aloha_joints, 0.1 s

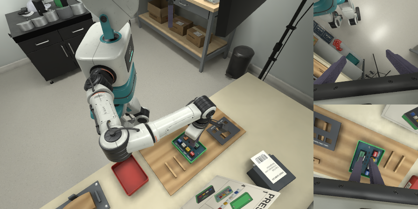R joints 112 64 -110 97 -81 89 69, 459 -374 949, 0 0 -100, -60 -80 0, 20. L joints -9 138 39 101 -38 98 -143, 346 271 1195, 0 0 -100, 0 100 0, 128. Torso joints 336. Base. Camera 342 -722 1662, -7 62 -78, 100 5 -5
[-0.158, 2.416, 0.682, 1.766, -0.661, 1.714, -2.501, 1.00, 1.948, 1.122, -1.913, 1.699, -1.413, 1.554, 1.196, 0.16, 0.336, 0.000, 0.000, 0.000]

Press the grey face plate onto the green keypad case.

[-0.158, 2.416, 0.682, 1.766, -0.661, 1.714, -2.501, 1.00, 1.925, 0.980, -1.913, 1.561, -1.378, 1.532, 0.889, 0.47, 0.336, 0.000, 0.000, 0.000]
